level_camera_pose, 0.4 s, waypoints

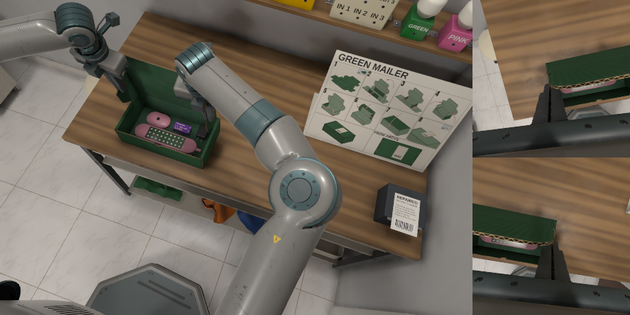R -41 746 462, 6 99 15, 96 -1 -28, 2. L -299 745 553, 5 99 15, 92 1 -39, 2. Base. Camera 1659, 4 91 41, 100 -5 0
R490687365506599515596499472002 L425686388505599515592501461002 B500500500

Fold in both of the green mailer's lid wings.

R485695356519584551592502462000 L423695379518584551595497470000
